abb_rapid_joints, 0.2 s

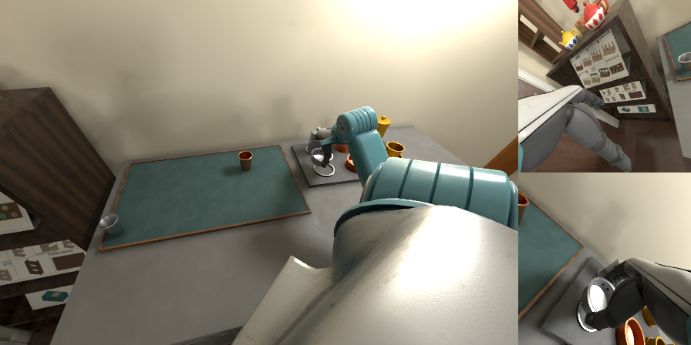R joints -10 28 56 122 26 -90 14, 288 -606 889, -1 -6 -100, 68 -73 4, 58, tips 17 8 124, 22 82 125, 4 81 125. L joints 64 50 -38 120 51 -97 47, 516 257 1022, 0 0 -100, -100 0 0, 96, tips 15 12 123, 21 -106 124, 4 -106 125. Torso joints 278. Base. Head -52 45. Camera 130 -64 1335, 44 -55 -71, -79 -62 0
T_ROB_R: MoveAbsJ [-9.5,27.9,55.9,122.1,25.9,-90.5,13.5], vmax, fine, tool0;
T_ROB_R: g_MoveTo 57.8;
T_ROB_R: Set_thumb [16.5,8.5,124.3];
T_ROB_R: Set_index [21.8,81.9,125.0];
T_ROB_R: Set_middle [4.4,80.6,125.4];
T_ROB_L: MoveAbsJ [64.3,50.0,-38.2,119.6,50.9,-97.3,46.9], vmax, fine, tool0;
T_ROB_L: g_MoveTo 96.0;
T_ROB_L: Set_thumb [15.2,12.0,123.1];
T_ROB_L: Set_index [21.2,-105.7,124.2];
T_ROB_L: Set_middle [4.1,-106.2,125.3];
Set_torso [278.2];
Set_base [0.0,0.0,0.0];
Set_head [-51.8,45.1];

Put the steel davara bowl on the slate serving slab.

T_ROB_R: MoveAbsJ [-10.9,25.7,57.0,119.1,24.3,-86.4,12.4], vmax, fine, tool0;
T_ROB_R: g_MoveTo 42.9;
T_ROB_R: Set_thumb [17.3,24.6,123.2];
T_ROB_R: Set_index [21.3,70.4,124.0];
T_ROB_R: Set_middle [4.6,73.3,124.1];
Set_head [-51.7,45.1];
